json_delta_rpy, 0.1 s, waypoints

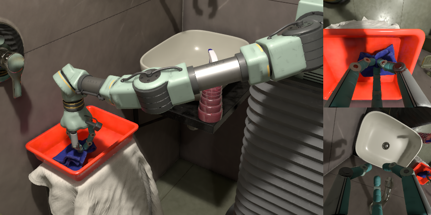R 591 -198 1166, 0 0 -100, 0 100 0, 30, tips 0 -23 147, 20 12 147, -20 12 147. L 577 499 755, 0 0 -100, -53 84 0, 5, tips 0 8 146, 9 -7 148, -10 -7 147. Camera -185 1056 1482, 52 -66 -54, -79 -61 -1

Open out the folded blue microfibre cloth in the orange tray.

{"right": {"position": {"x": -0.1, "y": 0.3, "z": 0.0}, "rotation": {"roll": 0.1, "pitch": -0.1, "yaw": 0.0}, "thumb": {"thumb_x": 0.0, "thumb_y": 0.2, "thumb_z": 0.3}, "index": {"index_x": 0.0, "index_y": 0.5, "index_z": 0.7}, "middle": {"middle_x": 0.0, "middle_y": 0.4, "middle_z": 0.7}}, "left": {"position": {"x": -9.7, "y": 0.2, "z": -29.5}, "rotation": {"roll": -0.2, "pitch": 0.0, "yaw": 0.5}, "grip": 0.32, "thumb": {"thumb_x": 0.0, "thumb_y": -31.6, "thumb_z": -23.5}, "index": {"index_x": -40.1, "index_y": 25.3, "index_z": -40.7}, "middle": {"middle_x": 37.9, "middle_y": 23.1, "middle_z": -36.6}}}
